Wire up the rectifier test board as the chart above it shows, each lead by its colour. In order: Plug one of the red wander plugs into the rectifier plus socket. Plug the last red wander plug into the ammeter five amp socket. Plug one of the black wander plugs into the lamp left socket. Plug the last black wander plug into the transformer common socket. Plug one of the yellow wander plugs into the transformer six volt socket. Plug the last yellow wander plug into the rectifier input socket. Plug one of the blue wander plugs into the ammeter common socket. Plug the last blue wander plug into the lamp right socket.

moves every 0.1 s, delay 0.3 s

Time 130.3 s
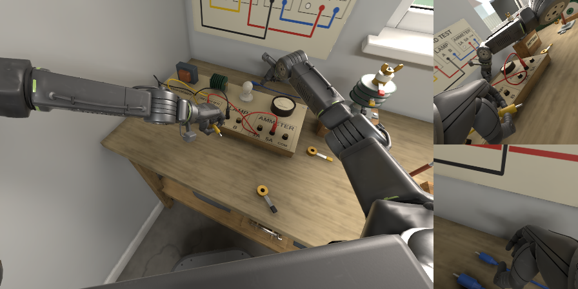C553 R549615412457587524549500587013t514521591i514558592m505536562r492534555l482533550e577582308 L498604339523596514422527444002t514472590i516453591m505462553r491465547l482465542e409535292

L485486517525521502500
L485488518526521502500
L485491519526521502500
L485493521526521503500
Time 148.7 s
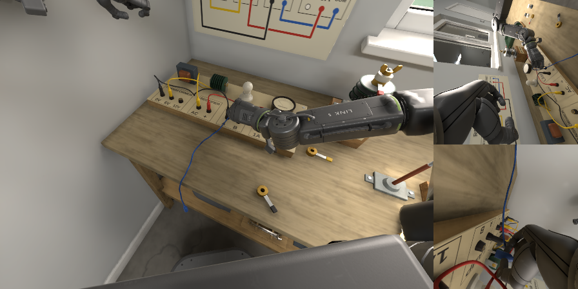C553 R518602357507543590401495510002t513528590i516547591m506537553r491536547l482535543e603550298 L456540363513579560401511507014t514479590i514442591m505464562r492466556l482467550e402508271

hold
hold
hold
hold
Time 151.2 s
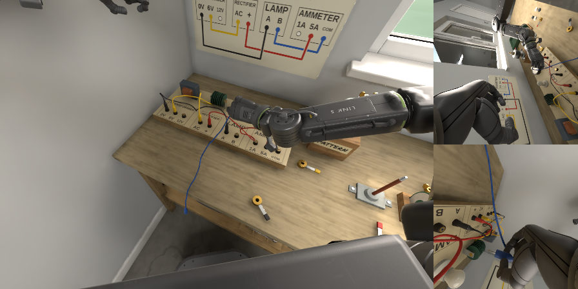C553 R518600357507543590401495510002t513528590i516547591m506537553r491536547l482535543e603548298 L456538363513579560401511507014t514479590i514442591m505464562r492466556l482467550e402507271

R500474499e499475501 L500474498e501475502
R500474499e499475501 L500474498e501476502
R500474499e499475501 L500474498e501476502
R500474499e499475501 L500474499e501476502
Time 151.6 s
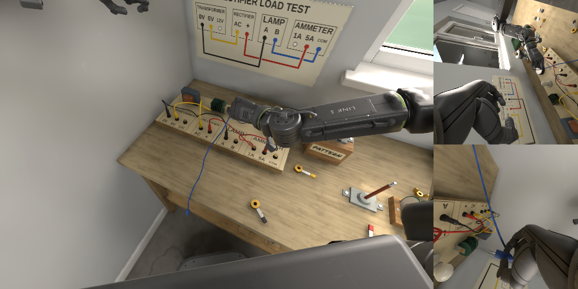C553 R518600357507543590401495510002t513528590i516547591m506537553r491536547l482535543e603548298 L456538363513579560401511507014t514479590i514442591m505464562r492466556l482467550e402507271

R500474499e499475501 L500474499e501476503
R500474499e499475501 L500475499e501476503
R500478499e498477502 L500478498e500477502
R500483499e498482502 L499484498e499481502
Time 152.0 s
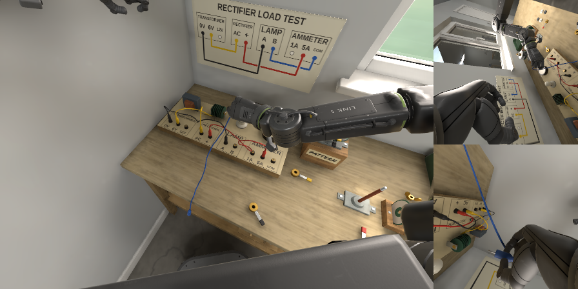C553 R518600357507543590401495510002t513528590i516547591m506537553r491536547l482535543e603548298 L456538363513579560401511507014t514479590i514442591m505464562r492466556l482467550e402507271

Re498489502 Le499488502
L500496499
hold
hold
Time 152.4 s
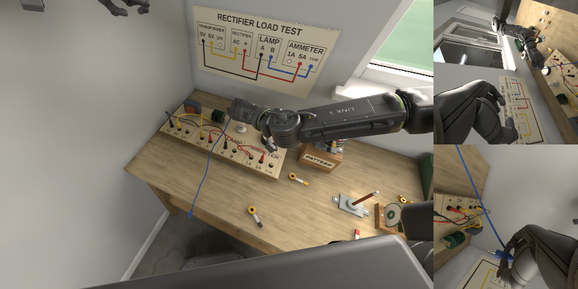C553 R518602357507543590401495510002t513528590i516547591m506537553r491536547l482535543e603549298 L455540363513579560401511507014t514479590i514442591m505464562r492466556l482467550e402508271

hold
hold
hold
R521490505501501501500
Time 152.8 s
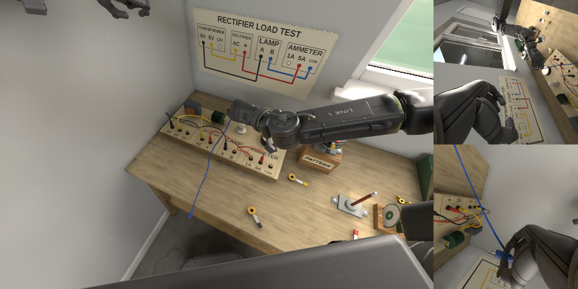C553 R518602357507543590401495510002t513528590i516547591m506537553r491536547l482535543e603549298 L456540363513579560401511507014t514479590i514442591m505464562r492466556l482467550e402508271

R543481513501501503500
R561474518501502504500 L500499498
R567472519501502504500
R568472519502502504500
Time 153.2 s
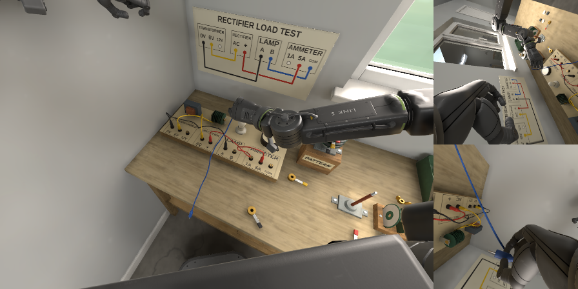C553 R524600358507543590401494511002t513528590i516547591m506537553r491536547l482535543e608549294 L456540363513579560401511507014t514479590i514442591m505464562r492466556l482467550e402508271

R565473520502502504500
R556476517502502504500
R545480514501502503500
R528487508
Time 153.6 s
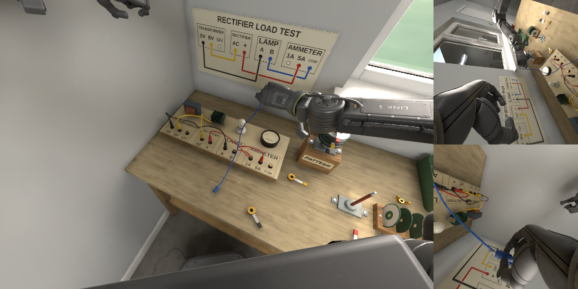C553 R545591365507542591401489512002t513528590i516547591m506537553r491536547l482535543e619549278 L455540363513579560401511507014t514479590i514442591m505464562r492466556l482467550e401508271

hold
hold
hold
hold
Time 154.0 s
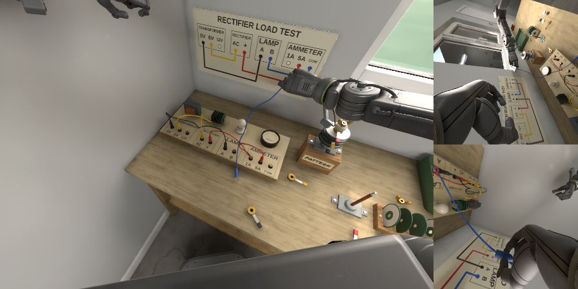C553 R557586369507541591402486514002t513528590i516547591m506537553r491536547l482535543e622549271 L455540363513579560401511507014t514479590i514442591m505464562r492466556l482467550e401508271

R498518482
R497537464
R497553450
R496556446
R495558446
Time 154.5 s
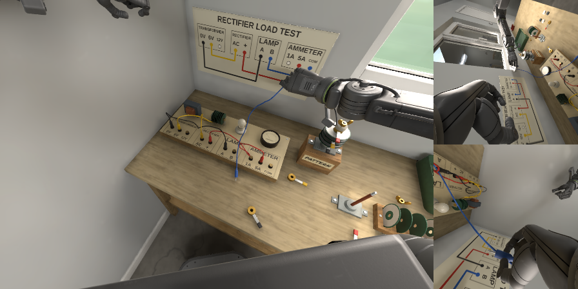C553 R557589367507541591402486514002t513528590i516547591m506537553r491536547l482535543e623552268 L456540363513579560401511507014t514479590i514442591m505464562r492466556l482467550e402508271

R494561449
R495565455
R495569464
R495573476
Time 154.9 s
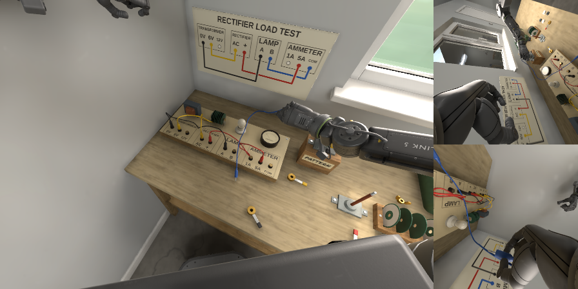C553 R556608350508541591402486515002t513528590i516547591m506537553r491536547l482535543e624557263 L455540363513579560401511507014t514479590i514442591m505464562r492466556l482467550e401508271

R495574487
R496568496e476533538
R496556499e477529532
R497535500
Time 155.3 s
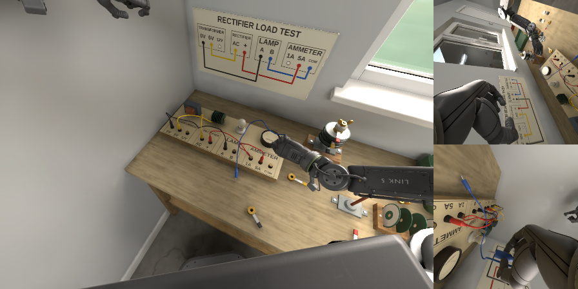C553 R555631339507541591402486514002t513528590i516547591m506537553r491536547l482535543e621565272 L456540363513579560401511507014t514479590i514442591m505464562r492466556l482467550e402508271

hold
hold
hold
hold
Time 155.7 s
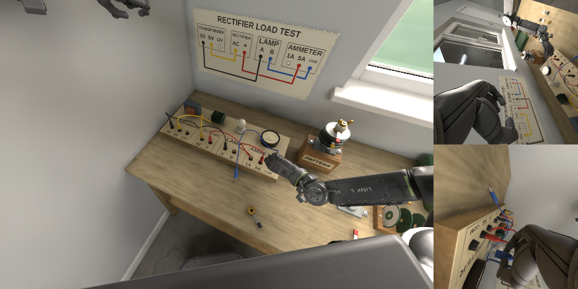C553 R554649339507541591402486514002t513528590i516547591m506537553r491536547l482535543e615572279 L456540363513579560401511507014t514479590i514442591m505464562r492466556l482467550e402508271

hold
R499500500500500499500
R499503500499500497500
R499505499499500496500
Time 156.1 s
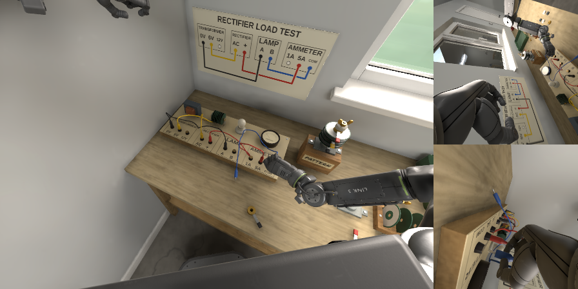C553 R554649339507541591402486514002t513528590i516547591m506537553r491536547l482535543e615573280 L455540363513579560401511507014t514479590i514442591m505464562r492466556l482467550e402508271

R499506499499500496500e499505499
R499506499e499506498
R500506499e499507498
R500507499
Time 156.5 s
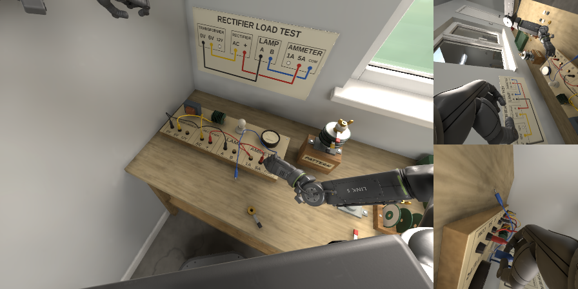C553 R554651339508542591402489514002t513528590i516547591m506537553r491536547l482535543e614573280 L456540363513579560401511507014t514479590i514442591m505464562r492466556l482467550e402508271

R500506499
hold
R500498499
hold
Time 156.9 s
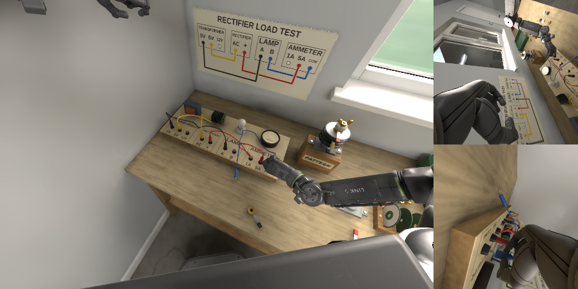C553 R554653339509542590401491514001t512528590i516547591m506537553r491536547l482535543e614575280 L455540363513579560401511507014t514479590i514442591m505464562r492466556l482467550e402508271

hold
hold
hold
hold
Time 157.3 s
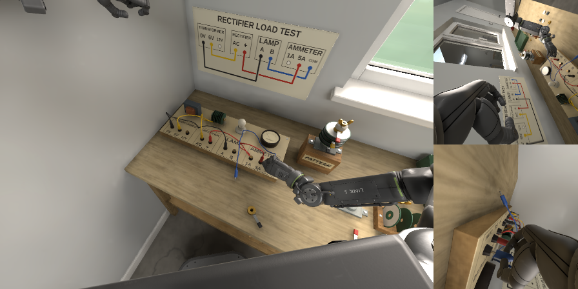C553 R554653339509542590401491514001t513528590i516547591m506537553r491536547l482535543e614575279 L456540363513579560401511507014t514479590i514442591m505464562r492466556l482467550e402508271

R500501499t505523485i505479484
R501504499t505525483i505478482
R502506499500500503500i505477481
R502507499500500505500
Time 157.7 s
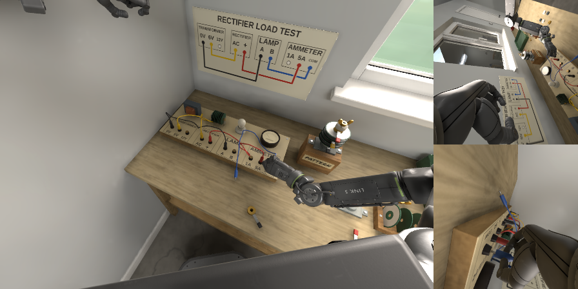C553 R554653339509542590401491514001t513528590i516547591m506537553r491536547l482535543e614575279 L456540363513579560401511507014t514479590i514442591m505464562r492466556l482467550e402508271

R502508499501500507500
R502509499501500508500
R502510499
R502511499
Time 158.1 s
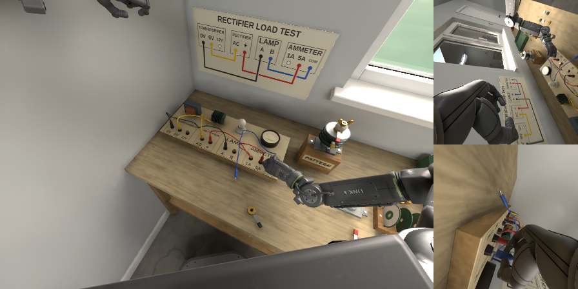C553 R554654340508542591402487514001t512529590i516547591m506537553r491536547l482535543e614576280 L456540363513579560401511507014t514479590i514442591m505464562r492466556l482467550e402508272

hold
hold
hold
hold
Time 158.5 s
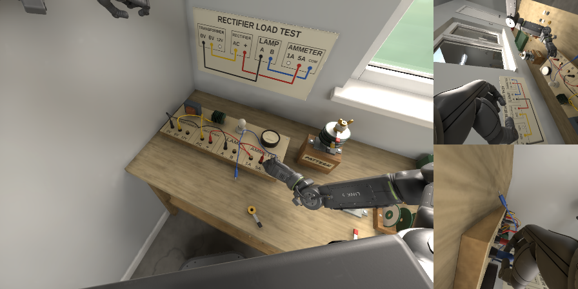C553 R554656340505541591403481514000t510529589i516547591m506537553r491536547l482535543e613578281 L456540363513579560401511507014t514479590i514442591m505464562r492466556l482467550e402508272

R500501499t504513493i502486492
R499497499500500500500t501500500i500499500
Rt500499500i500501500
Rt500499500
Rt500499499i500501499
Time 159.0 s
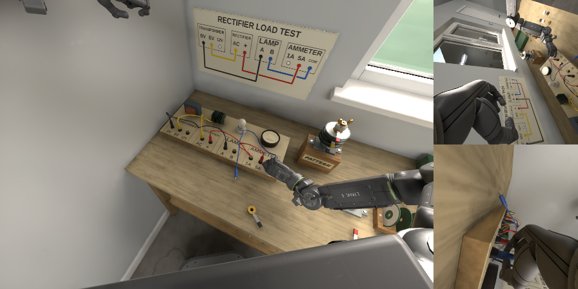C553 R554656340505541591403481514001t510529589i516547592m506537553r491536547l482535543e613578281 L456540363513579560401511507014t514479590i514442591m505464562r492466556l482467550e402508272

Rt500498500i500502500
Rt501492501i498509500m500499504r500499503l500500502
R499498498t503491501i498510500m500499506l500499503
R499496493t504495501i499506500m500499506r500498506l500498505
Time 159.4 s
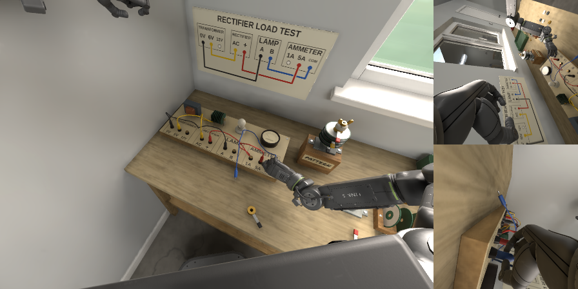C553 R554655339505541591403481514004t510527589i516549591m506537553r491536547l482535543e613578280 L455539363513579560401511507014t514479590i514442591m505464562r492466556l482467550e402508271

R498491487t503500500m500500505r500499503
R490479478495499500500m500500504l500500503
R481468473490499499500r500500502l501500501
R470465476481497498500t500501500l501500501
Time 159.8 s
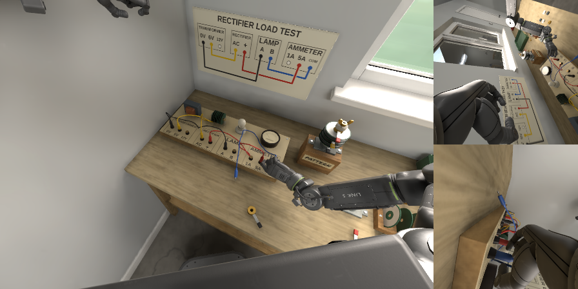C553 R554655338505541591403481514016t513519591i514558592m506536559r491534551l481533547e614577279 L456540363513579560401511507014t514479590i514442591m505464562r492466556l482467550e402508271

R463469483474496498500l501500501e507474501
R457476492468494498500r500500502l500500501
R453484497466494498500l500500501
R451492501465494498500
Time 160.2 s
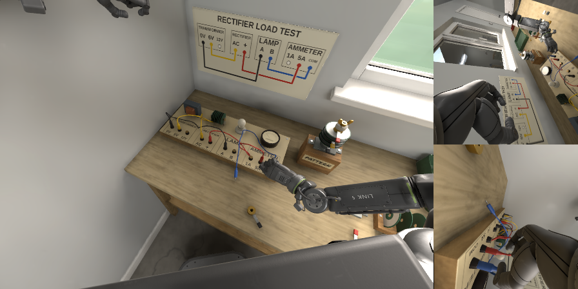C553 R548646331505553585402485516014t514521590i514558592m506536562r491534553l482533549e618570275 L455539363513579560401511507014t514479590i514442591m505464562r492466556l482467550e402508271

R452501503465494498500
R456511506465494498500
R463521508467495497500
R473529509473497498500
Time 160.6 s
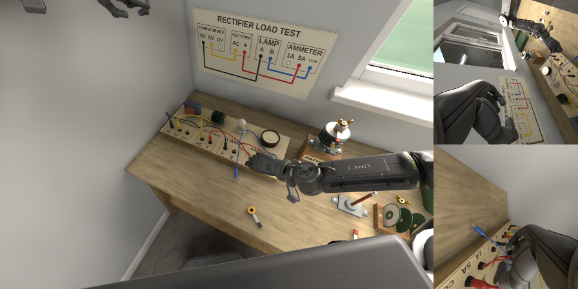C553 R532642329502581559401492513014t514521590i514558592m506536562r491534555l482533550e611563289 L456540363513579560401511507014t514479590i514442591m505464562r492466556l482467550e402508271

R482533508481498498500
R491525504
hold
hold
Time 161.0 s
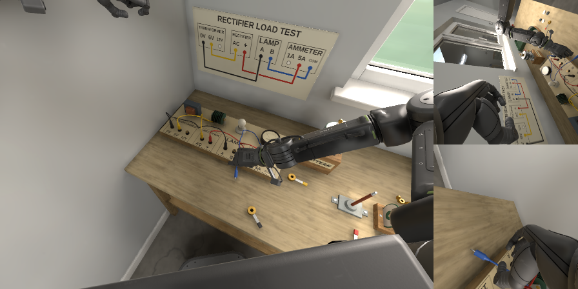C553 R521650331501596528400499509014t514521590i514558592m506536562r491534555l482533550e593556306 L456540363513579560401511507014t514479590i514442591m505464562r492466556l482467550e402508271

hold
R500500499
hold
hold
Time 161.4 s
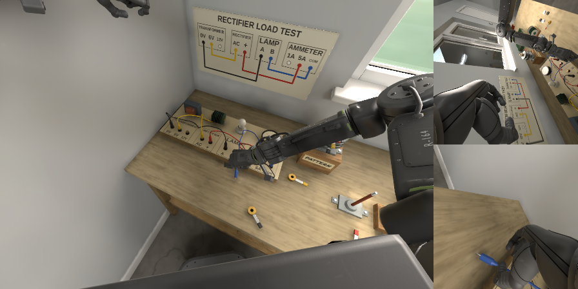C553 R519655332502598522400500508014t514521590i514558592m506536562r491534555l482533550e590557308 L456540363513579560401511507014t514479590i514442591m505464562r492466556l482467550e402508271

R500500499
R501500499
hold
R501500499
